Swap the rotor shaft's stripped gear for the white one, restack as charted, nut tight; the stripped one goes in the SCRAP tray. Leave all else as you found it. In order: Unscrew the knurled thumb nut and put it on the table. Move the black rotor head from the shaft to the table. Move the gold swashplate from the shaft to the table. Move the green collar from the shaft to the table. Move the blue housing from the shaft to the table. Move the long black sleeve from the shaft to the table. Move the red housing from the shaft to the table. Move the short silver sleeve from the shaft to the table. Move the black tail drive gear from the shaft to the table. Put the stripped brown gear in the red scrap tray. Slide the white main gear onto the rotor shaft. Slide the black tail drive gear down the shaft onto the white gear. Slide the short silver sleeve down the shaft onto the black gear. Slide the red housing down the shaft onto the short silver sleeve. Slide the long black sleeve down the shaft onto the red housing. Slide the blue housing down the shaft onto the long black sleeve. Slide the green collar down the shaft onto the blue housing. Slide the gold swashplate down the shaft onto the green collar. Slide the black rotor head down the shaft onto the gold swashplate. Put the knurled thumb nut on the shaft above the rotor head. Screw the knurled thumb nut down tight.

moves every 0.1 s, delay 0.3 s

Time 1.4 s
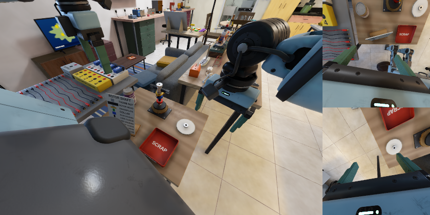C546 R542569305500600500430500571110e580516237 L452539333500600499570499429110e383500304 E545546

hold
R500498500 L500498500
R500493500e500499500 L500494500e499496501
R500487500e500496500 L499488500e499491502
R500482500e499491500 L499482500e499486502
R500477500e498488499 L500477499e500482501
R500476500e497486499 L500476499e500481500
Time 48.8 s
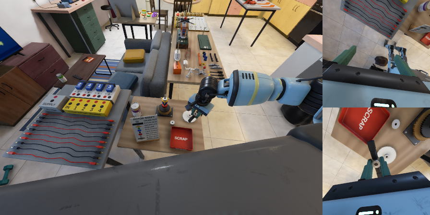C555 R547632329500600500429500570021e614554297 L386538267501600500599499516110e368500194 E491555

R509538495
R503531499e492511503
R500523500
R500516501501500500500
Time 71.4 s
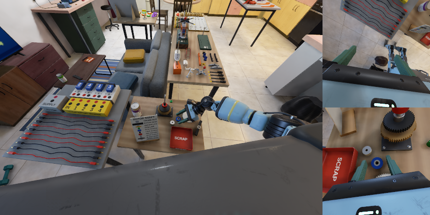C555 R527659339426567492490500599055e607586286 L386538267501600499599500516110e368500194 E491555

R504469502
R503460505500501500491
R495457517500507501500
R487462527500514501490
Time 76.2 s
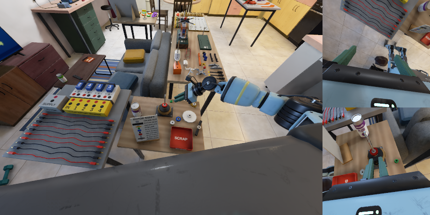C555 R521631355426567510514501599014e611572293 L386538267501600499599500516110e368500194 E491555

R502536500
R501529500
R500520500
R500514500
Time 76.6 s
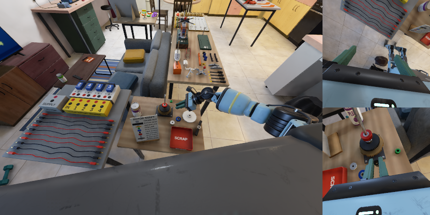C555 R525649355426567511515500599014e607581290 L386538267501600499599500516110e368500194 E491555

R500510500
R500505500
hold
hold
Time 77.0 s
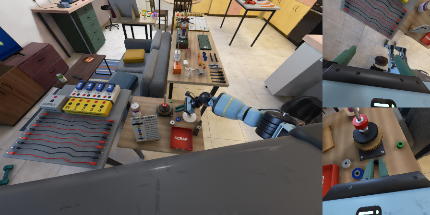C555 R525657355426567511515500599014e602587289 L386538267501600499599500516110e368500194 E491555

R501504500499500499521
hold
hold
hold
R500497500
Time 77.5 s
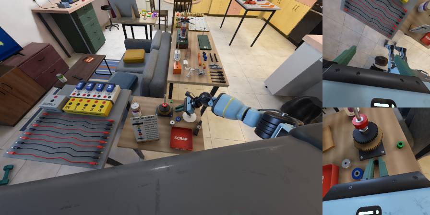C555 R525658356426567511515500599019e602587290 L386538267501600499599500516110e368500194 E491555

R501490500
R503479500
R504466499
R502457497500500500523
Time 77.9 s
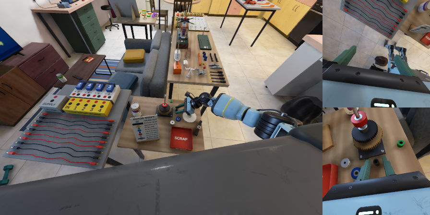C555 R525658355427567511515501599035e602587290 L386538267501600499599500516110e368500194 E491555

R490458495500499500500
R476469494500497500500
R467487497e487494513
R465501502
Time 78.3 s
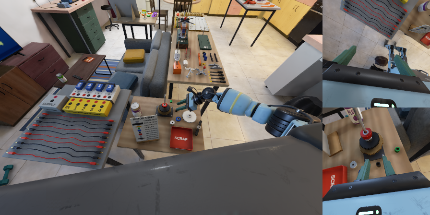C555 R526644355427567511515500599043e609580290 L386538267501600499599500516110e368500194 E491555

R467507503
R473508503
R480507502
R486505502
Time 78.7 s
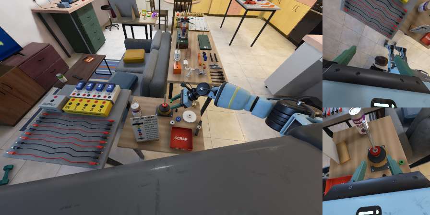C555 R514637354427567509513500599058e605577294 L386538267501600499599500516110e369500194 E491555

R492503501
hold
hold
hold
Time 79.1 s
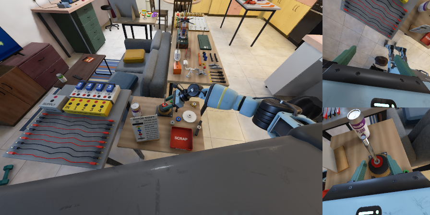C555 R505640355427567509513500599058e597579297 L386538267500600499599500516110e369500194 E491555

hold
R500500500500500500461
hold
hold
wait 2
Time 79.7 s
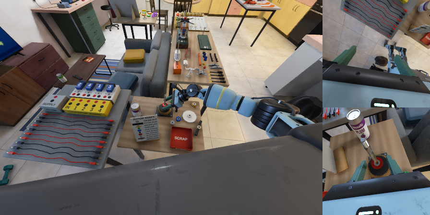C555 R504640355427567509513500599058e597579298 L386538267501600499599500516110e368500194 E491555

hold
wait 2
R500493500
R500484500
R500474500
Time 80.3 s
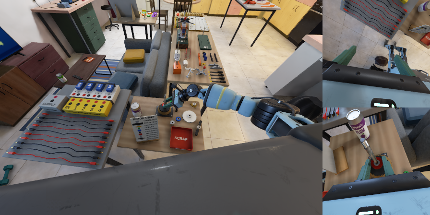C555 R504640355427567509513500599033e597579298 L386538267501600499599500516110e368500194 E491555

R500467500
R500463500
R500462500
R499461500
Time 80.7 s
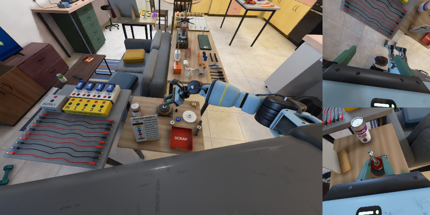C555 R504632355427567509513500599033e599576298 L386538267501600499599500516110e368500194 E491555

R501462499500499501500
R509468490500497501500e516482497
R519478479500495500500
R527495470500494500500
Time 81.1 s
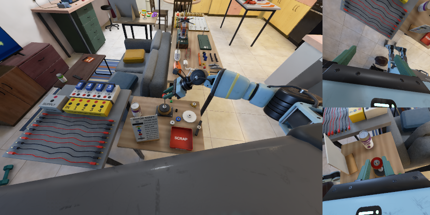C555 R504615355427567509513500599033e603568300 L386538267501600499599500516110e368500194 E491555

R530511465499494500500
R531520464499494500500
R530522465500495500500
R530524465500495500500
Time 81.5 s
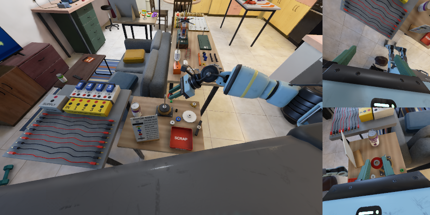C555 R511609347426567505507500600033e612563296 L386538267501600499599500516110e368500194 E491555

R530524465500495500500
R531524465500496500500
R530524465499496500500
R530524466499495500500
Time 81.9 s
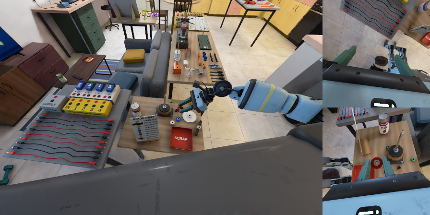C555 R526619330426567499498500600033e624565284 L386538267501600499599499516110e368500194 E491555

R530524466500495500500
R530524466500496500500
R530525466500496500500
R527528468500495500500
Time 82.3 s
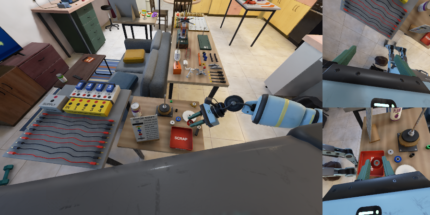C555 R539630315426567494492500600033e633564272 L386538267501600499599499516110e368500194 E491555

R523531474499496500500
R515535484
R507537493500499500500e494515504
R502531497
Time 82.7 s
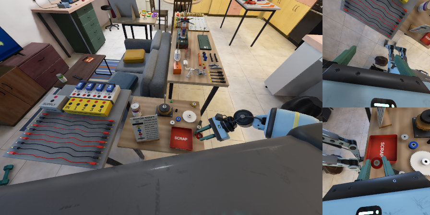C555 R551642301426567489485500599033e639562262 L386538267501600500599500516110e368500194 E491555

R501522500
R501515500
R500511500
hold
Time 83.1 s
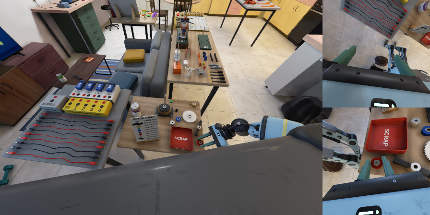C555 R554655297426567488484500599033e637567262 L386538267501600499599500516110e368500194 E491555

hold
hold
hold
R500500500500500499522
hold
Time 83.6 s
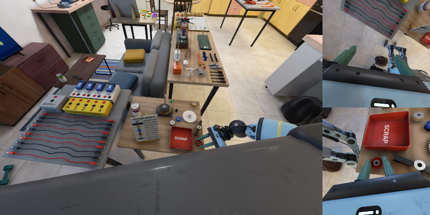C555 R554659297426567488484500599033e636570263 L386538267501600499599500516110e369500194 E491555

hold
hold
R500498499
R501491500
R503481501
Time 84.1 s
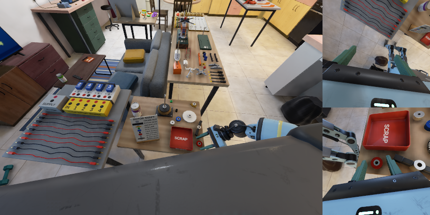C555 R554659297427567488484500599055e635570263 L386538267501600499599500516110e368500194 E491555

R503469503
R501462508500501500497
R491469522500503501500
R480481536500505501497
